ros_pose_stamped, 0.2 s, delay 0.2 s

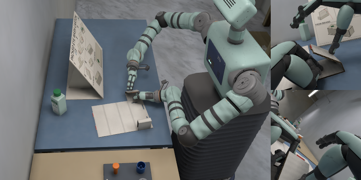R 461 -105 70, 25 66 -71, 25 66 71, 81, tips 13 -9 104, 18 89 104, 4 89 106. L 432 -99 11, 41 -55 -73, -91 -19 -36, 0, tips 18 -37 68, 14 -41 105, 5 -37 63. Base. Camera 729 948 1147, -19 -68 -71, -98 20 7
right_pose: {position: {x: 0.4610, y: -0.1055, z: 0.0703}, orientation: {x: 0.167, y: 0.908, z: 0.377, w: 0.068}}
right_gripper: {position: 0.0806}
right_thumb: {thumb_x: 0.0133, thumb_y: -0.0088, thumb_z: 0.1035}
right_index: {index_x: 0.0177, index_y: 0.0893, index_z: 0.1040}
right_middle: {middle_x: 0.0037, middle_y: 0.0892, middle_z: 0.1056}
left_pose: {position: {x: 0.4318, y: -0.0992, z: 0.0105}, orientation: {x: 0.681, y: -0.633, z: 0.361, w: 0.068}}
left_gripper: {position: 0.0000}
left_thumb: {thumb_x: 0.0180, thumb_y: -0.0373, thumb_z: 0.0678}
left_index: {index_x: 0.0143, index_y: -0.0410, index_z: 0.1048}
left_middle: {middle_x: 0.0053, middle_y: -0.0366, middle_z: 0.0627}
base: {forward: 0.0000, left: 0.0000, turn_left: 0.000}

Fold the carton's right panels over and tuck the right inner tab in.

right_pose: {position: {x: 0.4636, y: -0.1371, z: 0.0685}, orientation: {x: 0.167, y: 0.908, z: 0.379, w: 0.069}}
right_thumb: {thumb_x: 0.0140, thumb_y: -0.0088, thumb_z: 0.1032}
right_index: {index_x: 0.0174, index_y: 0.0894, index_z: 0.1043}
right_middle: {middle_x: 0.0038, middle_y: 0.0894, middle_z: 0.1055}
left_pose: {position: {x: 0.4317, y: -0.0976, z: 0.0137}, orientation: {x: 0.683, y: -0.634, z: 0.355, w: 0.068}}
left_thumb: {thumb_x: 0.0181, thumb_y: -0.0369, thumb_z: 0.0680}
left_index: {index_x: 0.0142, index_y: -0.0379, index_z: 0.1042}
left_middle: {middle_x: 0.0054, middle_y: -0.0363, middle_z: 0.0628}
base: {forward: -0.0001, left: 0.0000, turn_left: 0.000}
